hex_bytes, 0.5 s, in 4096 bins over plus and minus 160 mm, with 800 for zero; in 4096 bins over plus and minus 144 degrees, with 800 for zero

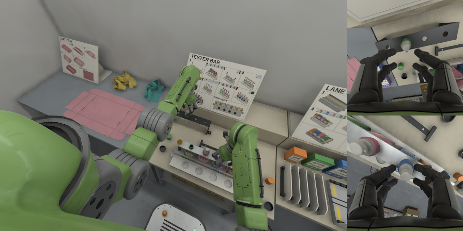R 239 695 250, -1 100 0, 99 1 13, 37, tips 18 -26 147, 18 26 147, -18 26 146, -18 -26 147. L 72 669 548, 0 100 0, 78 0 -63, 37, tips 18 27 147, 18 -27 147, -18 -27 147, -18 26 147. Base. Camera 842, 0 80 60, 100 0 0

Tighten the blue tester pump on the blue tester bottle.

8018047FC800800800B5080080080080080080080080080080080080080C80C907800800800B6180080080080080C7FF800800800800800800800800800
